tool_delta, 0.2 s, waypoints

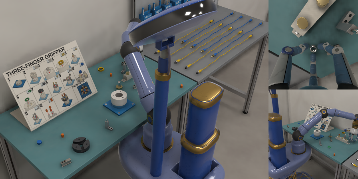R 15 1150 1778, 0 100 1, -88 0 48, 30, tips 0 -23 147, 20 11 147, -20 12 146. Base. Camera 1170, 1 61 80, 100 -1 0

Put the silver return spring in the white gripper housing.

R500500500500500499484t500510500i492495500m506496500 B500500500
